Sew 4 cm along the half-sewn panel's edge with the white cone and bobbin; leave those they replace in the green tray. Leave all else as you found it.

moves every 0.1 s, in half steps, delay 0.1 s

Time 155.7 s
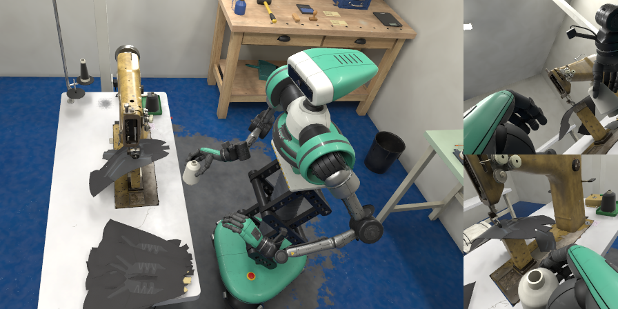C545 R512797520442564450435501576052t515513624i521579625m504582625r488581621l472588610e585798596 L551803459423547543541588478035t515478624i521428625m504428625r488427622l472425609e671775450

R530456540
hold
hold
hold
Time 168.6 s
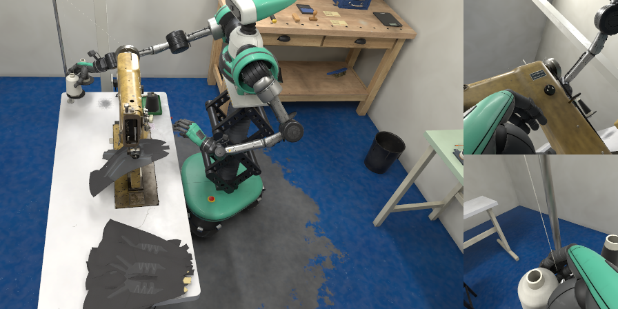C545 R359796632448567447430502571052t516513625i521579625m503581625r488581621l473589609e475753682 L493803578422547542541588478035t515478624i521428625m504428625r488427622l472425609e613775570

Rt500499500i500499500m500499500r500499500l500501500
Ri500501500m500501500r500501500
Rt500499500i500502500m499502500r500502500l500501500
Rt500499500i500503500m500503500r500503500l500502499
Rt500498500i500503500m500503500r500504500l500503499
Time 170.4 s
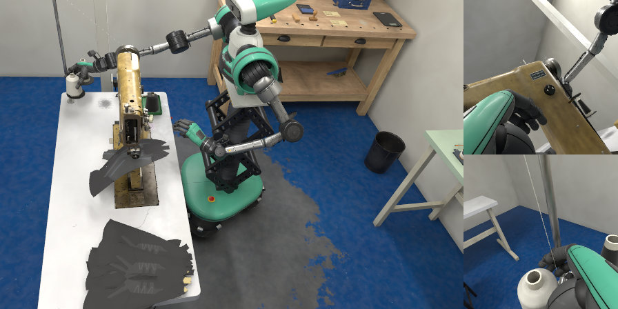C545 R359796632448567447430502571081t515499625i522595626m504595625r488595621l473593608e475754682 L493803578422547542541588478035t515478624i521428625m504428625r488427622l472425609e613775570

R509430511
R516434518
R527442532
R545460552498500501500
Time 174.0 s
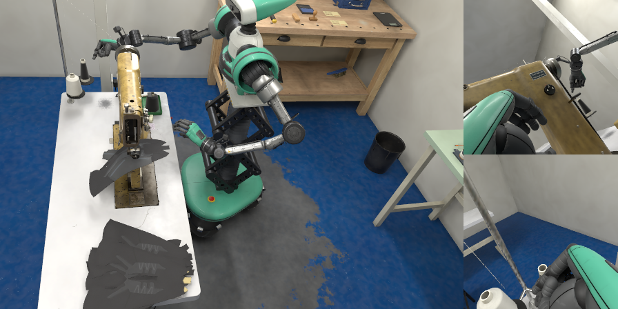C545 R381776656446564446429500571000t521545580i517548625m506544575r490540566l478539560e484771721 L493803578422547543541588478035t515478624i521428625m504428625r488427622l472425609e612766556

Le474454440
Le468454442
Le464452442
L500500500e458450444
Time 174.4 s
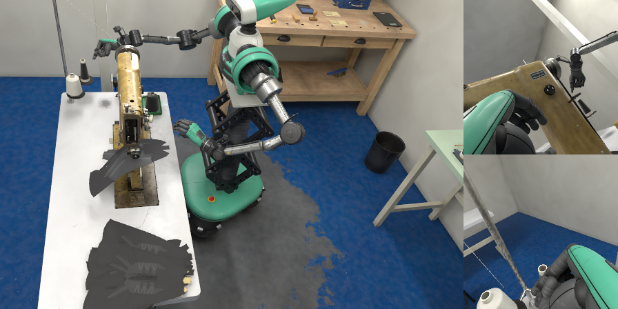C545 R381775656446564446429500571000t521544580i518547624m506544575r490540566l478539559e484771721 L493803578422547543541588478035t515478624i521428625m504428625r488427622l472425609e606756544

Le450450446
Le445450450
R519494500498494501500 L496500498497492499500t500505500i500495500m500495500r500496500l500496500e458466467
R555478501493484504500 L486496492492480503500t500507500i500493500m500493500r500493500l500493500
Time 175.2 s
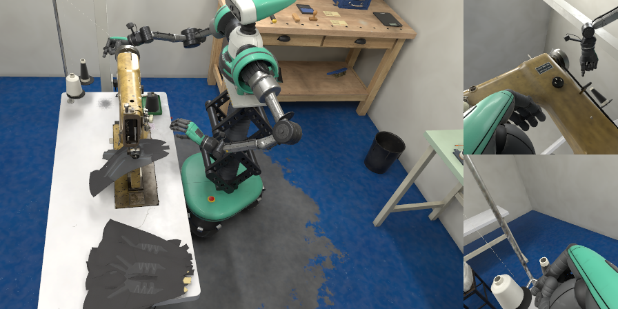C545 R396769656451559435420501561000t521544580i518547624m506544575r490540566l478539559e491773732 L488802575415546525541589478048t515485624i521422625m504421625r488421622l472419609e600750536

R596460494488470507500e543490568 L470494486485464510500
R590458489487468506500 L473494486485466510500
R582458480486466504500 L473494486486466509500
R574458470484464505500 L471494488486464509500
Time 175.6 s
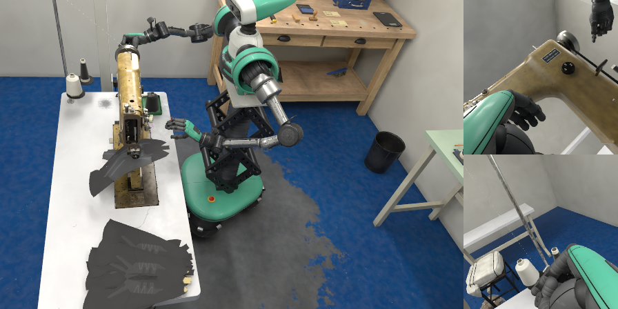C545 R416761654463550422410500543000t521544580i518547624m506544575r490540566l478539559e500772746 L482801572409541498540589479049t515485624i521421625m504421625r488421622l472419609e607764549

R568460465483464503500 L469494489485464507500
R563460465483464503500 L470494486484466508500
R550466471488470503500 L470494486485466510500
R527480483 L470496486485466510500
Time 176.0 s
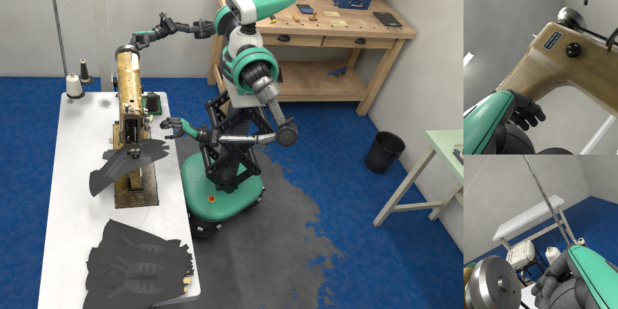C545 R431752646482540410402501520000t521544580i518547624m506544575r490540566l478539559e503769751 L476800568410534472540589479049t515485624i521421625m504421625r488421622l472419609e608778567

R508494495498494501500 L468496487486466509500e461552577
L467496485486466509500e453546572
L467496485485464510500e448542563
L467496485485464510500e444536549
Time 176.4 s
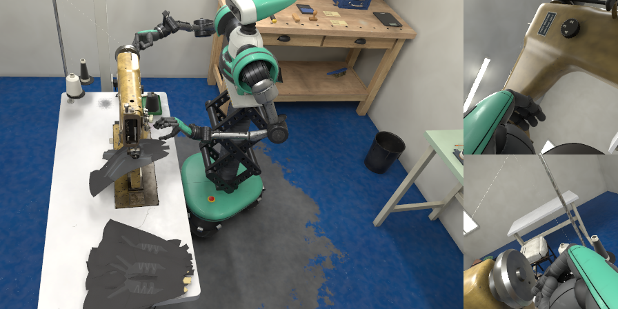C545 R435749644488538408401500513000t521544580i518547624m506544575r490540566l478539559e503768752 L470799564418524448539590480049t515485624i521421625m504421625r488421622l472419609e601789583

L469496484485466507500e442530532
L469496481487470506500e441524516
L471498476492476505500e448518497
L471498469e458510474
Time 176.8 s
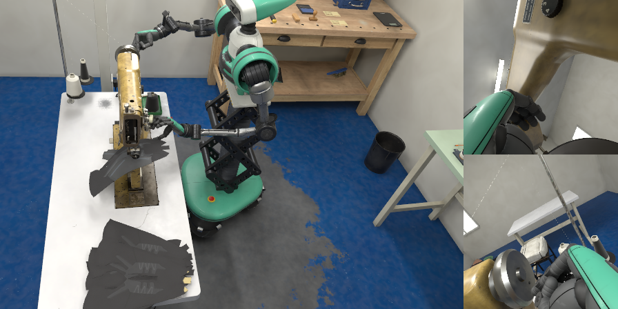C545 R435749644488538408401500513000t521544580i518547624m506544575r490540566l478539559e503768752 L464797561432513428539590480049t515485624i521421625m504421625r488421622l472419609e589796591

L473498465498496501500e470504464
L474498462e475502468
L476498461
L476498461
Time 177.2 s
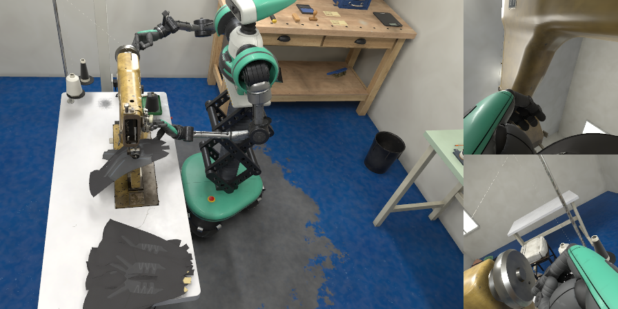C545 R435749644488538408401500513000t521544580i518547624m506544575r490540566l478539559e504768753 L458797554436510424538590480049t515485624i521421625m504421625r488421622l472419609e582797585

L474500462
R500498500 L474500462e473504491
L480500468
L489498483
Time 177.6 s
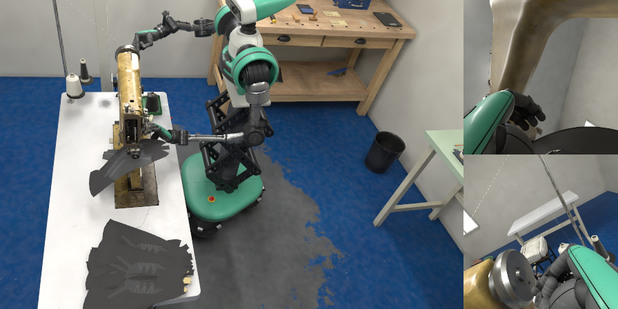C545 R435749644488538408401500513000t521544580i518547624m506544575r490540566l478539559e504768753 L453797546436510424538590480049t515485624i521421625m504421625r488421622l472419609e576798582

L497498495
hold
hold
R501500494 Lt500494500i500505500m500505500r500505500l500505500
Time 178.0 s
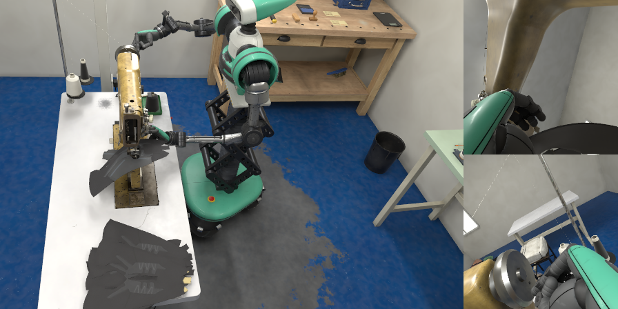C545 R435749644488538408401500513000t521544580i518547624m506544575r490540566l478539559e503768752 L451797544436510424538590480049t515485624i521421625m504421625r488421622l472419609e574798582

R503500489
R503500486 Li500505500m500505500r500505500l500505500
R503500486 L500498500t500496500i500505500m500505500r500505500l500505500
R504500488 Lt500496500i500505500m500505500r500505500l500505500
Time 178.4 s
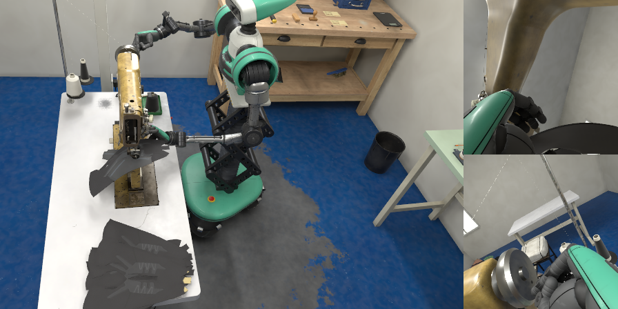C545 R435749642488538408401500513000t521544580i518547624m506544575r490540566l478539559e503769751 L451797544436510424538590480039t515480624i521426625m504426625r488425622l472423609e574798582

R504500488 Lt500496500i500505500m500505500r500505500l500505500
R504498488 Lt500496500i500505500m500505500r500505500l500505500
R503498486 Lt499496500i500505500m500505500r500505500l500505500
R501500487 Lt499495500i500505500m500505500r500505500l500505500
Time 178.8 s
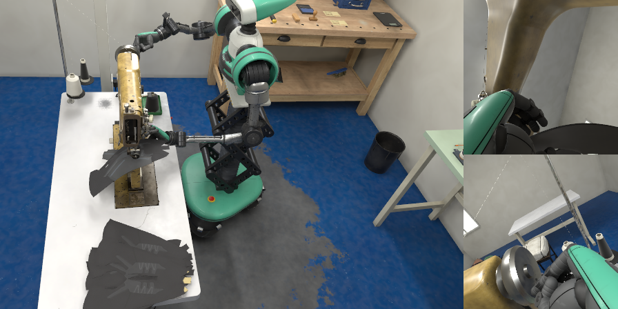C545 R436749640488538408401500513000t521544580i518547624m506544575r490540566l478539559e501770748 L451797544436510424538590480028t516476625i521432625m504432625r488431622l472430609e574798582

R503500486 Lt500495500i500505500m500505500r500505500l500505500
R504500488 Lt500495500i500505500m500505500r500505500l500505500
R507500484e492502491 Lt500495500i500505500m500505500r500505500l501505500
R506500480i500501500 L501498497t500495500i500505500m500505500r500505500l501505500
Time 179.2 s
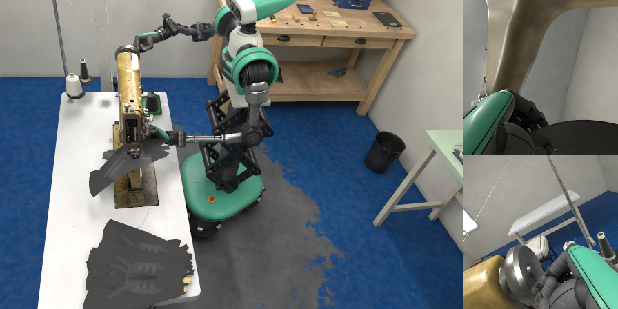C545 R436749638488538408401500513000t521544580i517547624m506544575r490540566l478539559e500772746 L451797544436510424538590480017t515470625i521438626m504438625r488438622l472436609e574798582

R507500477i500502501 Lt500495500i500505500m500505500r500505500l500505500
R506500475 Lt500495500i500506500m500505500r500506500l500505500
Ri499503501 Lt500494500i500506500m500505500r500506500l500505500
Lt500494500i500506500m500505500r500506500l500505500
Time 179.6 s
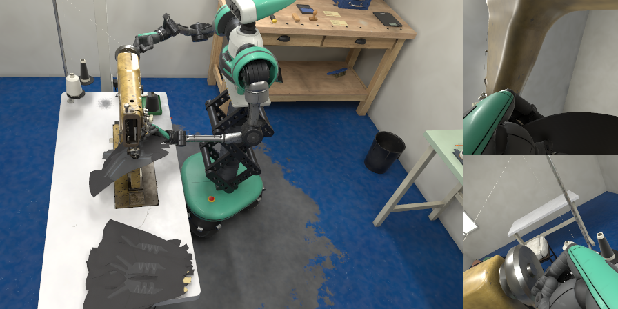C545 R436749638487538408401500514000t521544580i517547624m506544575r490540566l478539559e500772746 L451796545436510424538590480005t515464625i521444626m504444625r488444622l472442609e574798582

L500500493t500494500i500507499m500505500r500506500l500505500
R506500475 L500494493t500491499m500506500r500505500l500505500
L502490492t500493498i499505499m500502499l500504500
Lt501485495i499507497m500504497
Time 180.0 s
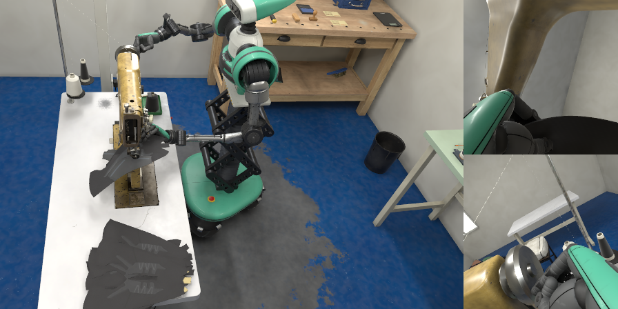C545 R436749638487538408401500514000t521544580i517547624m506544575r490540566l478539559e500772746 L451795545436510424538590480000t515464626i522449626m504448627r488451622l472448609e575798582

Lt502480493i498511496m501506496
Lt502478493i499512496
hold
hold
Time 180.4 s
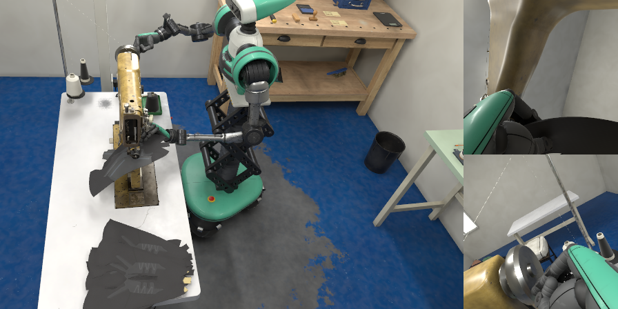C545 R436749638487538408401500514000t521544580i517547624m506544575r490540566l478539559e500772746 L451794545436510424538590480000t515462626i521449626m504448626r488453622l472451609e575798582

hold
Ri500503501 L499504491
L499506487
L499506484
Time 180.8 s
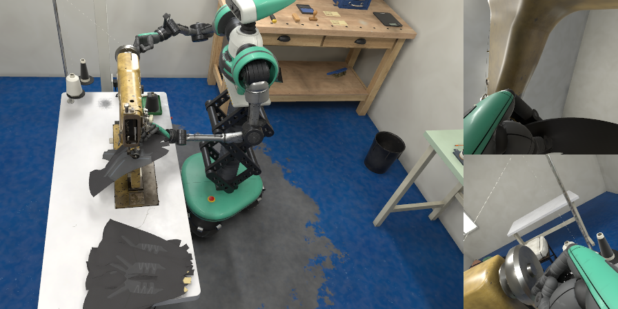C545 R436749638487538408401500514000t521544580i517548624m506544575r490540566l478539559e500772746 L451794545436510424538590480000t515462626i523449626m504447627r488453622l472451609e575798582

hold
hold
hold
hold
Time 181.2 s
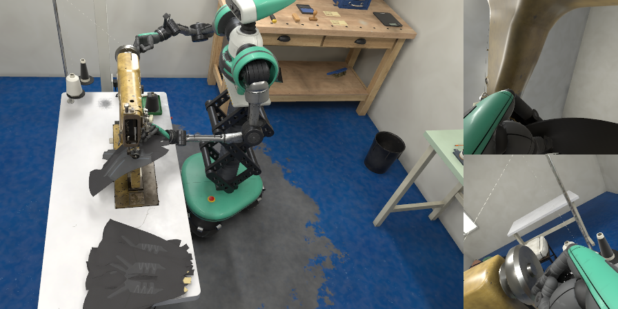C545 R436749638487538408401500514000t521544580i517548625m506544575r490540566l478539559e500772746 L451795544436510424538590480000t516462626i523449626m504447627r488453622l472451609e575798582

R502506473
R485540465 L499504491
R462572458 L496504490
R432564448i499504501
R411522445
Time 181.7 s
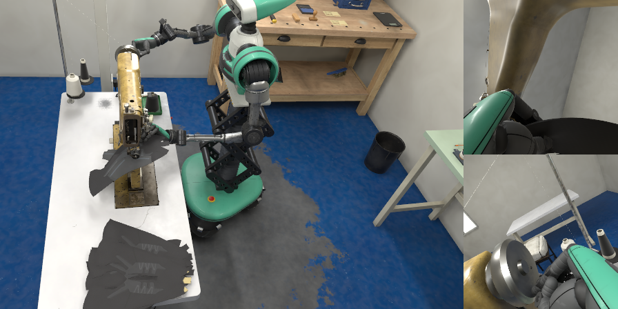C545 R430757637487537408401500514000t521544580i517551626m506544575r490540566l478539559e501774744 L451795544436510424538590480000t515462626i523449626m504447627r488453622l472451609e574798582

R419470449i500499500e438478447 L498504489
R447432457
R494406468i500503501 L499502491
R538408478i500502500
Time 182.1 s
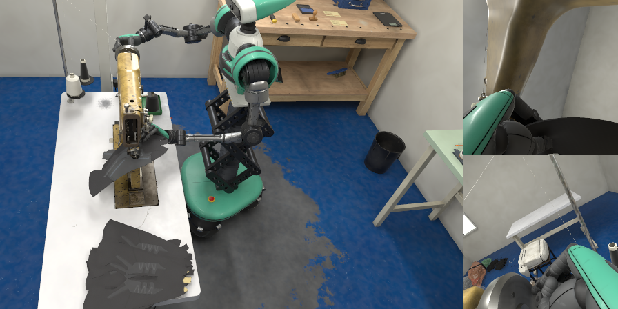C545 R415750633487538408401500514000t521544580i517548625m506544575r490540566l478539559e491770736 L451795544436510424538590480000t516462626i523449626m504447627r488453622l472451609e574798582

R579436491
R602476497e523504533 L500502493
R600534498e545520542
R577578492e558530539
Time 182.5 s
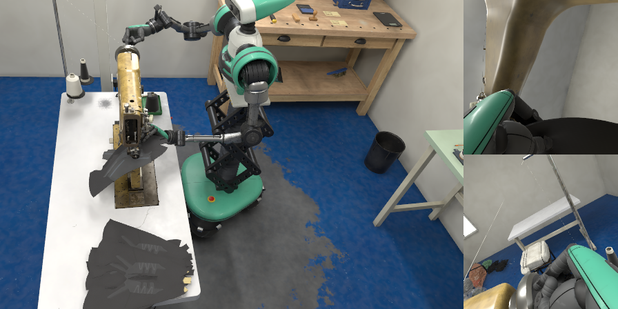C545 R428740636486538408401499515000t521544580i516555626m506544575r490540566l478539559e490768739 L450795543436510424538590480000t516462626i523449626m504447627r488452622l472451609e574798582

R528602477i501494498 L500502493
R480600465i501494498
R436570455i501494498
R416528449 L498504489502498499500
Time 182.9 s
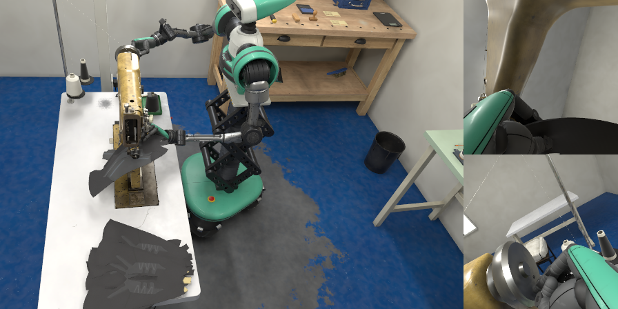C545 R430757636486537408401499515000t521544580i517551625m506544575r490540566l478539559e500773744 L450795544436510424538590480000t516462626i523449626m504447627r488452622l472451609e574798582

R424472451 L498504489
R448432455i500499499e438466454
R493408467
R538406478i500501500 L499502491
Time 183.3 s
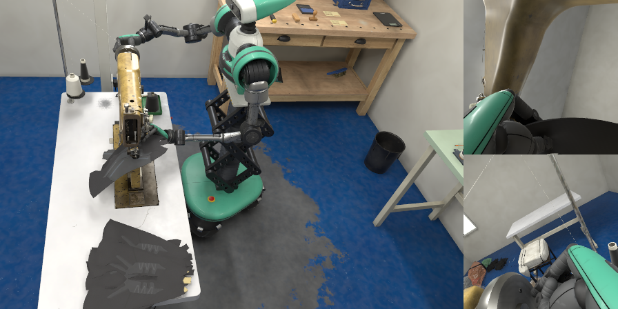C545 R415750633487538408401500514000t521543580i518544623m506544575r490540566l478539559e491770737 L450795544437510423539590480000t516462626i523449626m504447627r488452622l472451609e573798582

R581436489i500502500 L499502491
R606476495i500502500
R601534496i500503501e543520539
R578578489e554530537 L502502492
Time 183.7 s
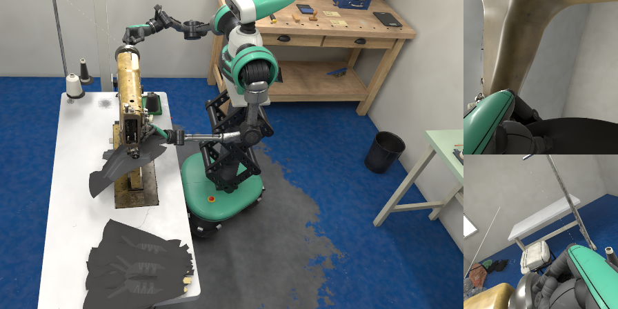C545 R429740636486538408401499515000t521544580i517551625m506544575r490540566l478539559e490767740 L449795543437511423539590480000t516462626i523449626m504447627r488452622l472451609e573798582

R527604476e546534516 L499502491
R478602464i500499499
R435568453i500498499
R414526450 L496506490
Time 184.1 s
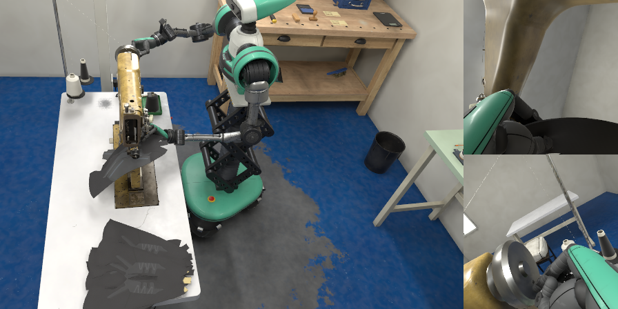C545 R430757636486537408401499515000t521544580i516553626m506544575r490540566l478539559e499772745 L450795543437510423539590480000t516462626i523449626m504447627r488452622l472451609e573798582

R423472452
R446432456
R493406467i500503501e452464473 L498502489
R538406478
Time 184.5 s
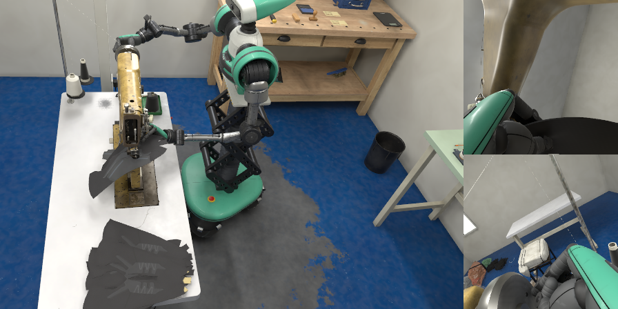C545 R415750633487538408401500514000t521544580i518546624m506544575r490540566l478539559e490769737 L449795543437510423539590480000t516462626i523449626m504447627r488452622l472451609e572798583

R581436489i499504501
R604476496i500502500
R599534497 L502502492
R577578492499494498500i500498499e555530539
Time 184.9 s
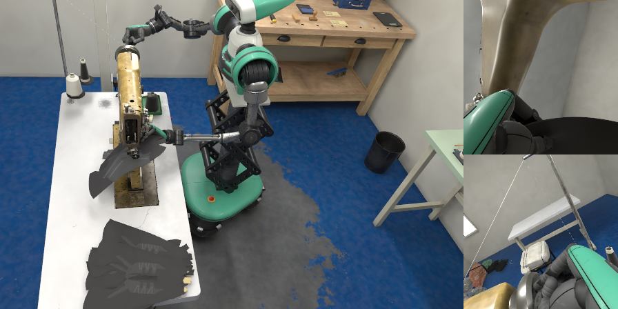C545 R429740636486538408401499515000t521544580i516557627m506544575r490540566l478539559e490766741 L449795543437511423539590480000t516462626i523449626m504447627r488452622l472451609e572798582

R528602480i501494498e545532519 L500502493
R480602468i501496499e522530493
R436568455i501496499e488518465 L496504490
R417528451i501495498e458500448
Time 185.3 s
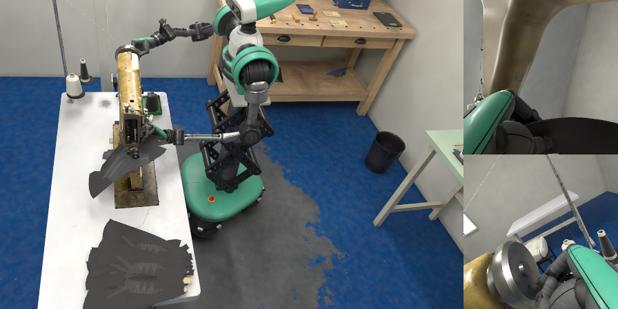C545 R430757636486537408401500514000t521544580i516554626m506544575r490540566l478539559e499771746 L449795543437510423539590480000t516462626i523449626m504447627r488452622l472451609e572798582

R423470452i501495498
R446432456
R491406468i500501500
R538406478 L499504491
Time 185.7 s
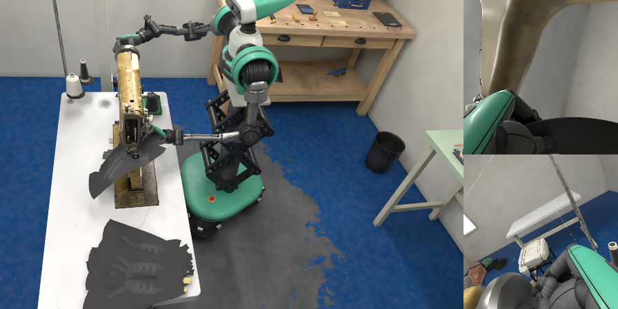C545 R415750633488537408401500514000t521544580i518545623m506544575r490540566l478539559e490768738 L448795543437510423539590480000t516462626i523449626m504447627r488452622l472451609e572798582

R581436489i500502500e501486516 L499502491
R607476497i500503500e523500533
R601534496i500501500e543518539 L502500492
R582572491e553530535
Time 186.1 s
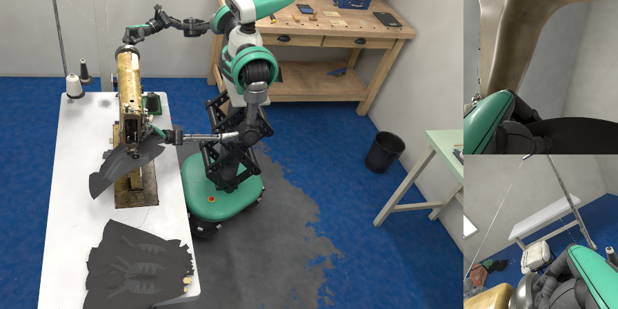C545 R429740636486537408401500515000t521544580i516553626m506544575r490540566l478539559e490764742 L448795543437511423539590480000t516462626i523449626m504447627r488452622l472451609e571798582

R549564484i500497499
hold
hold
R513504475i501495498
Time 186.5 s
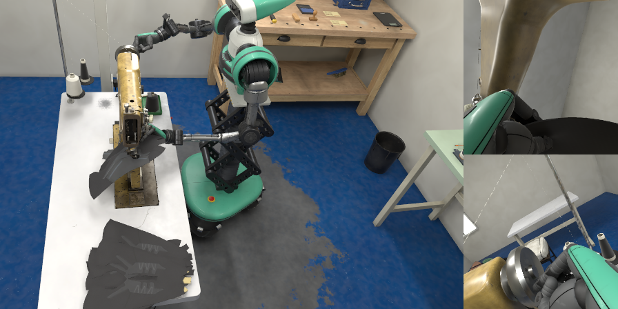C545 R435749637486537408401500515000t521544580i516554626m506544575r490540566l478539559e498768747 L448795543437511423539590480000t516462626i523449626m504447627r488452622l472451609e571798582

Ri501494498
hold
Ri501493498
R512508474
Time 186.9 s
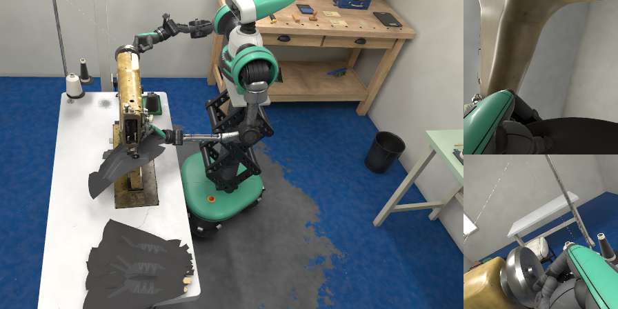C545 R435749637486537408401500515000t521544580i516554626m506544575r490540566l478539559e498768748 L448795543437511423539590480000t516462626i523449626m504447627r488452622l472451609e571798582

R494538468i501492497
R471572461
R440568450i501494498 L499504491
R418532445
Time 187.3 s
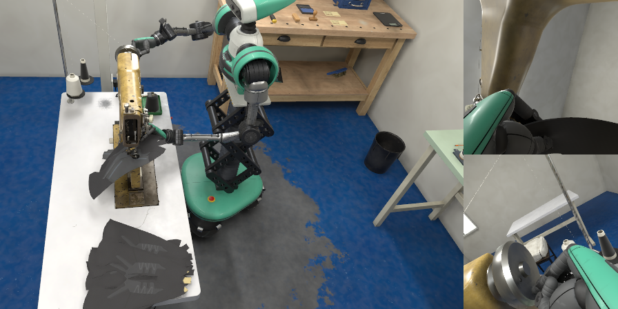C545 R430757636487537408401500514000t521544580i517549625m506544575r490540566l478539559e499770746 L448795543437510423539590480000t516462626i523449626m504447627r488452622l472451609e571798582

R424476446e442482445 L497504488501498502500
R443436451i500498499e437468452 L498504489
R488408462i500502500e452466469 L498504489500500500500
R535406473i499504501e473474486
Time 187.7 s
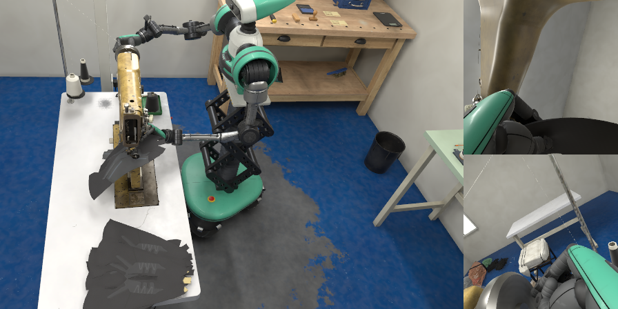C545 R415750633488537408401500514000t521543580i518543623m506544575r490540566l478539559e490767739 L447795543438510422539590481000t516462626i523449626m504447627r488452622l472451609e570799583

R580430485t500501500i499504501e499488510
R606472492i500502500e520502528 L502502492
R603528492i500501500 L502502492
R581576487i501497499
